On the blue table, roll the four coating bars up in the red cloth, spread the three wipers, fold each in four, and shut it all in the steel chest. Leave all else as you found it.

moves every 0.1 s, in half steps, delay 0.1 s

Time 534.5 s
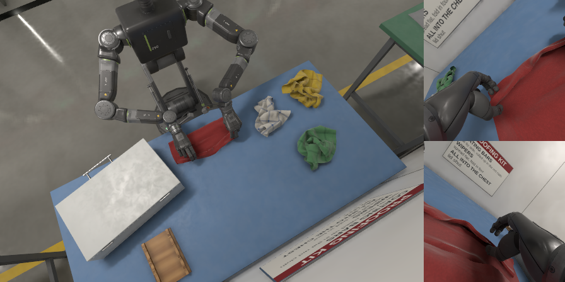C567 R461787349530577443536436432030t515524625i523569625m506569625r490540566l479539559e360749398 L510789382502600497453503588032t515477625i524430625m506430626r490460567l479461560e533731476

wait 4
L500498503
hold
hold
hold
R500498500504500501500t500503499m500499500 Lt500498500m500501500r500500499
R501500498509500505500t500508498i500498499m500497499r500500499l500500499 L499498504t500492499i499503500m500504499l500500499
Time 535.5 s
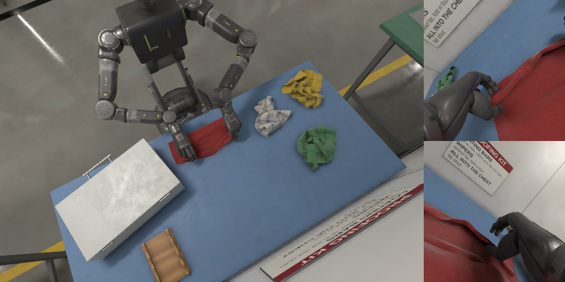C567 R461787349530577443536436432030t515524625i523569625m506569625r490540566l479539559e360749398 L510789382501600497453503588032t515477625i524430625m506430626r490460567l479461560e533731477

R500500500510500506500t500503500i500499500m500498500r500500501l500500501 Lt500497500i500502500m500503500l501500500
R499502504510500506500t500503500i500497500m500495500r500500501 L499498504t500495500i500504500m500505500
R498502506509500505500i500497501l500500501 Li500504500m500505500
R499500504507500504500t500503500i500496500m500495500 L499498504t500496500i500504500m500505500
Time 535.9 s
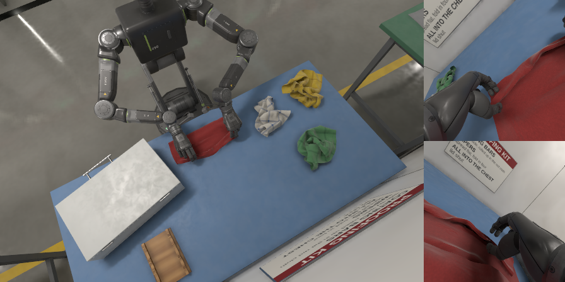C567 R461788349527582449538443428022t515529624i523567625m506565625r490540567l479539560e361747397 L510789382501600497453503588022t515471624i524433625m506434625r490460566l479461560e533731477

R499500504i500496500m500495500 Lt500496500i500504500m500505500
R498500506t499503500i500495500m500495500 L497498503t500496500i500504500m500505500
R496502507t499503500i500496500m500495500 L497498503t500496500i500505500m500505500
Rt500503500i500495500m500495500 Lt500496500i500505500m500505500
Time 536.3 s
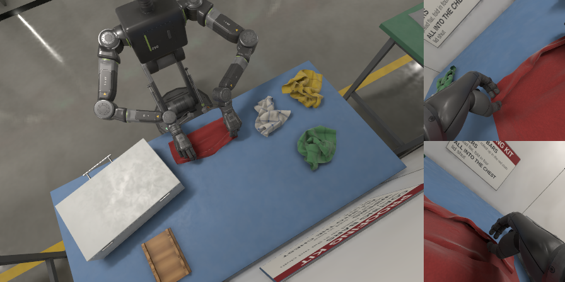C567 R461788350526583451539445426013t515532624i524561625m506559625r490540567l478539560e361747397 L510789383501600497452503588012t515466624i524438625m506441625r490460566l479461560e533731477

R496502505t500503500i500495500m500495500 L499498504t500496500i500505500m500505500
R498500506502500501500t500503500i500495500m500495500 L499498504t500495500i500505500m500505500
R498500506t500503500i500495500m500495500 Lt500495500i500505500m500505500
Rt500503500i500495500m500495500 Lt500495500i500505500m500505500
